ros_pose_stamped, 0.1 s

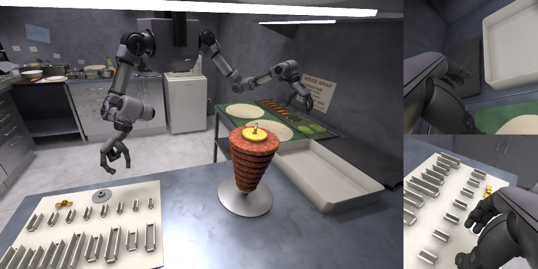R 422 -487 143, 42 5 -90, -35 -91 -22, 39, tips 15 20 124, 23 74 125, 5 74 125, -11 40 66, -27 37 59. L 592 424 207, 0 0 -100, -100 0 0, 96, tips 15 12 123, 26 -105 124, 5 -106 125, -16 -106 122, -40 -102 103. Base. Camera 1020 -592 590, -67 55 -50, 63 78 1
right_pose: {position: {x: 0.4216, y: -0.4873, z: 0.1426}, orientation: {x: -0.955, y: 0.200, z: -0.206, w: 0.071}}
right_gripper: {position: 0.0393}
right_thumb: {thumb_x: 0.0149, thumb_y: 0.0197, thumb_z: 0.1242}
right_index: {index_x: 0.0229, index_y: 0.0739, index_z: 0.1250}
right_middle: {middle_x: 0.0050, middle_y: 0.0742, middle_z: 0.1249}
right_ring: {ring_x: -0.0113, ring_y: 0.0401, ring_z: 0.0656}
right_little: {little_x: -0.0270, little_y: 0.0374, little_z: 0.0592}
left_pose: {position: {x: 0.5919, y: 0.4244, z: 0.2069}, orientation: {x: 0.707, y: -0.707, z: 0.001, w: 0.001}}
left_gripper: {position: 0.0960}
left_thumb: {thumb_x: 0.0150, thumb_y: 0.0120, thumb_z: 0.1231}
left_index: {index_x: 0.0259, index_y: -0.1054, index_z: 0.1244}
left_middle: {middle_x: 0.0050, middle_y: -0.1062, middle_z: 0.1253}
left_ring: {ring_x: -0.0161, ring_y: -0.1064, ring_z: 0.1217}
left_little: {little_x: -0.0397, little_y: -0.1020, little_z: 0.1032}
base: {forward: 0.0000, left: 0.0000, turn_left: 0.000}

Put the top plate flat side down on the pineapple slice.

right_pose: {position: {x: 0.3865, y: -0.5238, z: 0.1197}, orientation: {x: -0.959, y: 0.211, z: -0.187, w: 0.007}}
right_gripper: {position: 0.0395}
right_index: {index_x: 0.0225, index_y: 0.0740, index_z: 0.1250}
right_ring: {ring_x: -0.0115, ring_y: 0.0402, ring_z: 0.0653}
right_little: {little_x: -0.0271, little_y: 0.0373, little_z: 0.0593}
left_pose: {position: {x: 0.5921, y: 0.4245, z: 0.2070}, orientation: {x: 0.707, y: -0.707, z: 0.001, w: 0.000}}
